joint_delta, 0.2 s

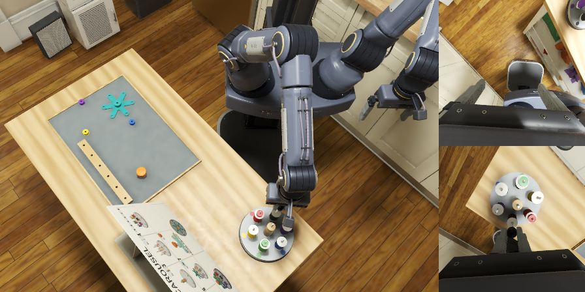R joints -41 54 -42 78 15 62 9, 544 -84 150, 0 0 -100, -10 -100 0, 19. L joints -15 -4 2 115 -20 76 23, 319 206 294, 0 0 -100, 0 -100 0, 110. Torso joints 505. Base. Camera 874 -314 1185, -45 5 -89, 1 100 5

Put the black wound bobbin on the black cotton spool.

R501498500504499497497481 B500500500
